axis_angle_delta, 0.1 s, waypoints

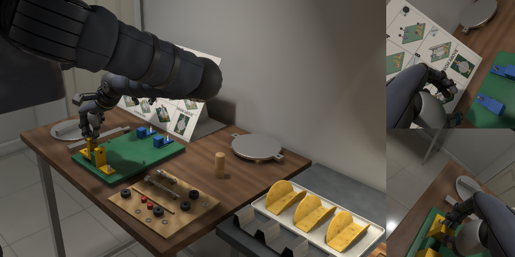R 276 166 105, -5 1 -100, -13 99 2, 10, tips 15 34 124, 23 58 125, 6 58 125, -10 43 56, -22 42 51. L 510 250 132, 0 0 -100, -91 42 0, 29, tips 15 -25 124, 24 -69 126, 6 -69 126, -10 -40 66, -21 -39 59. Base. Camera -164 -884 699, 55 70 -46, 79 -61 0

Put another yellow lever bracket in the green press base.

right position: 0.4 0.1 -0.7; rotation: -0.16 0.95 -0.28 4.0; gripper: 0.0; thumb: 0.1 1.1 -0.3; index: -0.1 -0.6 -0.2; middle: 0.0 -0.5 -0.2; ring: 0.0 0.0 0.0; little: 0.1 -0.1 0.1
left position: 0.0 0.0 0.0; rotation: 0.60 -0.56 0.57 0.2; gripper: 3.0; thumb: -0.1 0.1 0.0; index: -0.1 0.0 0.0; middle: 0.0 0.1 0.0; ring: 0.0 0.0 0.0; little: 0.0 0.0 0.0
